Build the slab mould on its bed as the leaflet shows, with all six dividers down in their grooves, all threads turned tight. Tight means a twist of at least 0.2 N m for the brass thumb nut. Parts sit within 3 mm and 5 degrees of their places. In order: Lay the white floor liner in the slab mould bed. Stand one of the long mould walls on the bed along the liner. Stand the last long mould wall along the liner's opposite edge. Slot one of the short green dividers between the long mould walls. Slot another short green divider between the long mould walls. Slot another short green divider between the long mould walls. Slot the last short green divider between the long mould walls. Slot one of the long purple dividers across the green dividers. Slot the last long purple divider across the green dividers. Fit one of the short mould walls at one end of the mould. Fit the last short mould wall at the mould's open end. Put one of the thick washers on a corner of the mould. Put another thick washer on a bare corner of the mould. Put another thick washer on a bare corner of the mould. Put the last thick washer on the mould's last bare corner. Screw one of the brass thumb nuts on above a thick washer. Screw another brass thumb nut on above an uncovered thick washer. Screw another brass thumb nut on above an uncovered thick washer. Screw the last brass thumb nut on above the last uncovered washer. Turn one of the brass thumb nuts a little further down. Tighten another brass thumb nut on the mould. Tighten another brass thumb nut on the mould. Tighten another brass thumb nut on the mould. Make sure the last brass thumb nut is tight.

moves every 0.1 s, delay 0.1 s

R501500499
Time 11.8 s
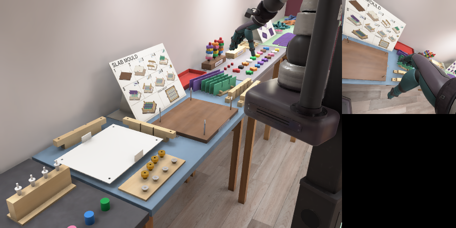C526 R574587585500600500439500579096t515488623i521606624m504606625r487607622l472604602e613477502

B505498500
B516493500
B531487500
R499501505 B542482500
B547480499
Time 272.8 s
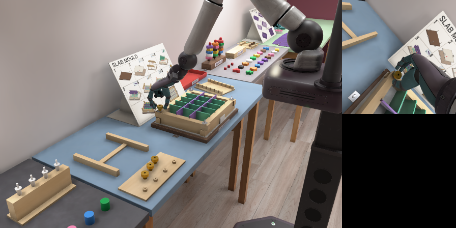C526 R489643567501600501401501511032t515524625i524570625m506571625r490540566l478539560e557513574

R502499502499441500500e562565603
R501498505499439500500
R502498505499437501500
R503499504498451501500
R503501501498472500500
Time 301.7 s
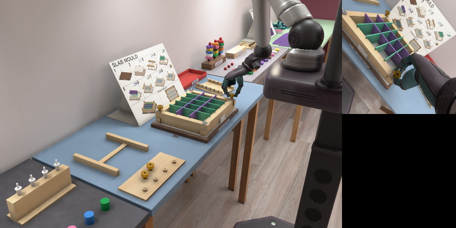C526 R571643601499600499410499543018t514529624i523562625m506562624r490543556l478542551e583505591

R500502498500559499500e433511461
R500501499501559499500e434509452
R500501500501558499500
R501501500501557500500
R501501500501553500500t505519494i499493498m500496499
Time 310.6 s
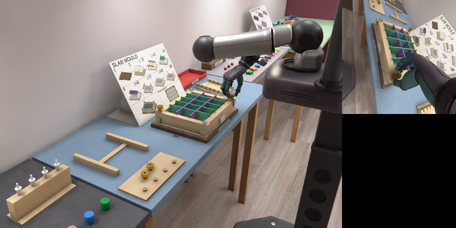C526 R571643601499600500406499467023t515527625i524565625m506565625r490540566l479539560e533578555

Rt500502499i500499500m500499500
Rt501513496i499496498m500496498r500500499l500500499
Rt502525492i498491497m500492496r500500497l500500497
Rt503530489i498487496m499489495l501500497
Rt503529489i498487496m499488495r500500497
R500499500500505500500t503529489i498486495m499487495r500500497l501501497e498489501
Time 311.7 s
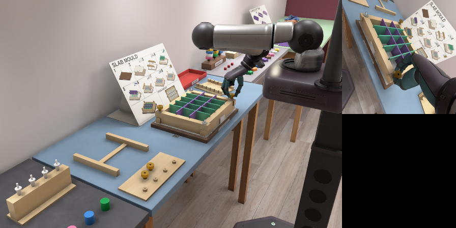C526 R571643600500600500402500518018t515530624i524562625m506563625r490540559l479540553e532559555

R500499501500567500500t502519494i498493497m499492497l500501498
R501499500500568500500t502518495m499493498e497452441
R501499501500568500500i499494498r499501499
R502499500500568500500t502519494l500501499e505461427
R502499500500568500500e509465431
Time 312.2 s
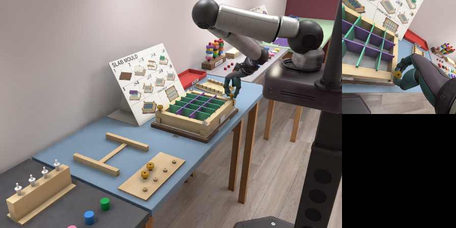C526 R571643601499600499454500589019t515529624i524562625m506563625r490541556l478541551e532538533

R502500499500569499500m500493497r500502499e514464453
R502500499501569499500
R502500500501568498500t502519494i498491497m500490496e528438542
R502499500501567499500t502520493i498490497e536439579
R502499501500567499500i498489497m499489496e542452597
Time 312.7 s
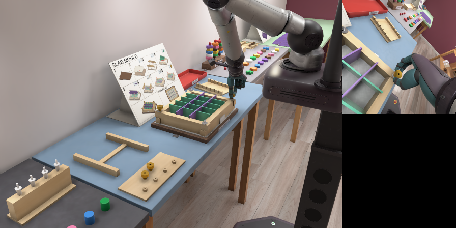C526 R571643600499600500562501579018t516531624i524563625m506564625r490543556l478542551e541516535

R502498501500567499500t501521493e546470601
R502498500499568500500e549486597
R502498499499568500500e552497592
R502499499499568500500e557505586
R502499499498567500500t502520494i498491497m500491496e564510580
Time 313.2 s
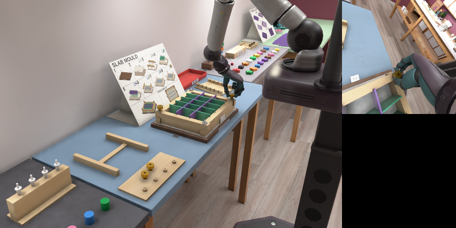C526 R571643601499600501600501499018t515530624i524562625m505563625r490543556l478542551e561509576

R502499499498567501500e572514572
R501498499499557501500t502519494i498492497e568513557
R501498499499536501500t502518494i499493498m500492497
hold
hold
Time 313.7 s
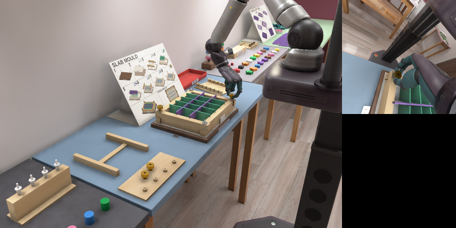C526 R571643601500600501568501427018t514530624i524562625m506564625r490543556l478542551e584513597

R500499498500501500500t502512497i499496499m500494498
Ri499495498
Rt501514496i499494498m500493497
Rt501508498i499497499m500496498
Rt500501500i500499500m500499500e506502504
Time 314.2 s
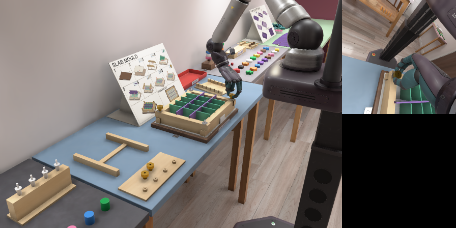C526 R571643601500600500567501426019t515529624i524562625m506564625r490543556l478542551e584513598

Rt500498500i500502500m500502500
Rt500496500i500504500m500504500
Rt500495500i500507500m500506500r500499502l500499501
Rt500495499r500498504l500498504
Rt500498500r500496505l501498506
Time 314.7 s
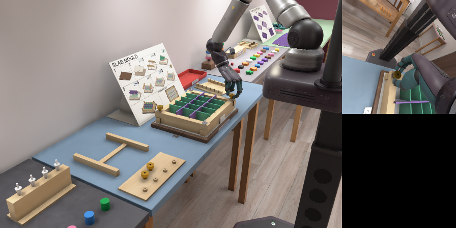C526 R571643601500600500567501425032t515523624i524570625m506570625r490542558l478540553e585514599

Rr500498506l500500504
Rl500500502
Rl500500502e505502504
R501500499500495500500r500500502e507504506
R501500499500484500500r500500502e508505507
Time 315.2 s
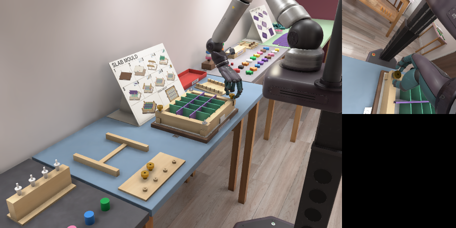C526 R571643601499600500568501426032t515523625i524570625m506570625r490540563l478540557e587514600

R501500500500469500500r500500502l501500502e504505505
R500499500500452500500r500500502
R500499500501441500500
R500499499501435500500l500499501
R500499499501433500500
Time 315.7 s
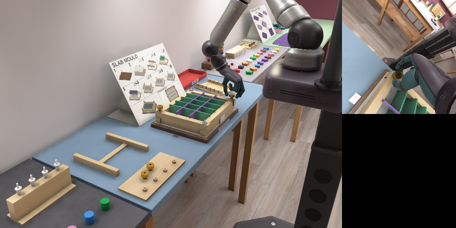C526 R571643601499600500599501488032t515523625i524570625m506570625r490540566l479540559e583513597

R500499499501433499500
R500499499501433499500
R500499499501433500500e487486479
R501499499501435500500
R501499499500438500500
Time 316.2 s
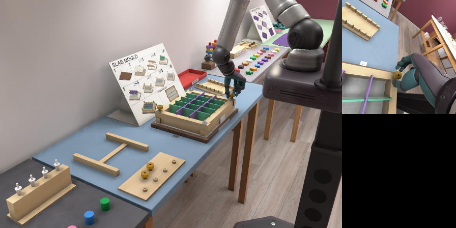C526 R571643601499600500562500578032t515523625i524570625m506570625r490540566l478539560e576507587

R501499498500441500500
R501500498500443500500
R501500498501444500500
R501500498500445501500
R501499498500445501500
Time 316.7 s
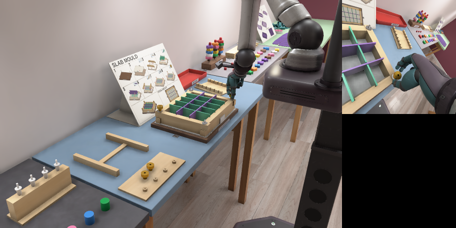C526 R571643601500600500479500598032t515523625i524570625m506570625r490540566l478539560e582505590

R502499499500445501500
R502499499501446501500
R503499499501447501500e557498514
R503499500500451500500
R504499500500457500500
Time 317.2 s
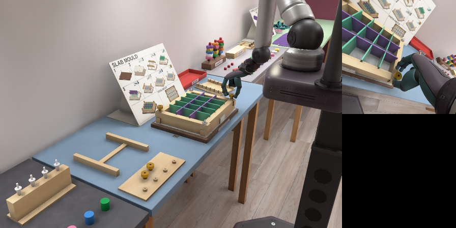C526 R570643600499600500411500546032t515523625i524570625m506570625r490540566l478539560e603505597

R504500501500461500500
R503500500500463500500
R503500502501463500500e513503503
R503500502501463500500e480500499
R502501500500463500500e456500497
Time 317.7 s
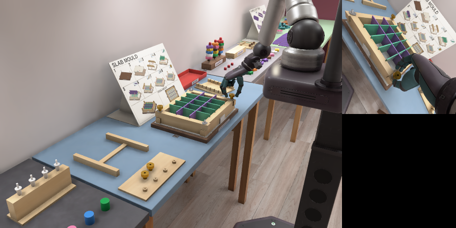C526 R571643601499600501401499490032t515523625i524570625m506570625r490540566l478539560e613505599

R501500498500468499500
R502500498500480499500
R502499499
hold
hold
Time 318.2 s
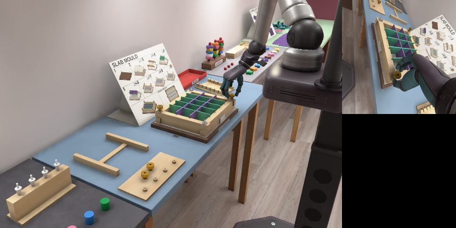C526 R571643601499600501406500467032t515523625i524570625m506570625r490540566l478539560e603505598

hold
Rt500506500i500495500m500495500
hold
Rm500495500
Rt500505500i500495500m500495500
Rt501505499i499498500m500498499
